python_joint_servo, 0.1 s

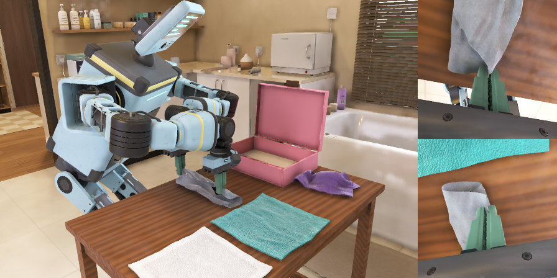R joints 121 47 -98 111 -95 82 -85, 481 -211 780, -1 -1 -100, -49 -87 1, 2. L joints 108 -5 -90 109 77 -95 84, 301 -101 781, -1 0 -100, -49 -87 0, 2. Torso joints 317. Base. Camera 754 -1196 1287, -28 91 -31, 96 29 -3
right.servo_j([2.104, 0.813, -1.707, 1.946, -1.657, 1.434, -1.489])
right.gripper.move(0.002)
left.servo_j([1.893, -0.090, -1.579, 1.897, 1.341, -1.661, 1.466])
left.gripper.move(0.002)
torso.move(0.317)
base.move(0.000, 0.000, 0.000)

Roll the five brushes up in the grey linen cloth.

right.servo_j([2.105, 0.807, -1.706, 1.941, -1.655, 1.435, -1.488])
right.gripper.move(0.001)
left.servo_j([1.892, -0.084, -1.579, 1.902, 1.340, -1.661, 1.465])
left.gripper.move(0.000)
